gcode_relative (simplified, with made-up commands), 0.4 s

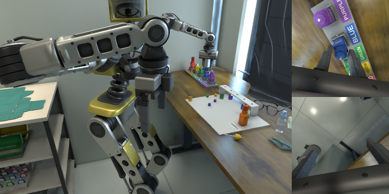R 282 -370 287, 0 0 -100, 0 100 0, 110. L 289 612 96, 0 0 -100, -100 4 0, 34. Base. Camera 451 -810 569, -36 82 -44, 92 38 -3

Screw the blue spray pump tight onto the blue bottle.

T2 G91 G1 X0.0 Y0.0 Z0.0 A0.0 B0.0 C-2.3 S20.2
